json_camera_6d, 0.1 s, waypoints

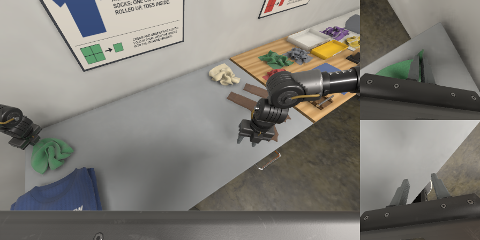R 281 93 642, 0 59 81, 97 19 -13, 50. L -730 110 753, -45 42 78, 23 -79 56, 7. Base. Head 0 54. Camera 1534, 0 -58 -81
{"right": {"position": [0.281, 0.093, 0.642], "rotation": [0.231, -0.787, 0.571, 0.973, 0.190, -0.132], "gripper": 0.050}, "left": {"position": [-0.730, 0.110, 0.753], "rotation": [-0.861, -0.437, -0.262, 0.231, -0.793, 0.563], "gripper": 0.007}, "base": [0.000, 0.000, 0.000], "head": [0.001, 0.950]}

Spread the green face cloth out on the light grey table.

{"right": {"position": [0.282, 0.094, 0.641], "rotation": [0.231, -0.788, 0.571, 0.973, 0.190, -0.131], "gripper": 0.050}, "left": {"position": [-0.723, 0.099, 0.734], "rotation": [-0.867, -0.426, -0.256, 0.225, -0.796, 0.561], "gripper": 0.007}, "base": [0.000, 0.000, 0.001], "head": [0.014, 0.938]}
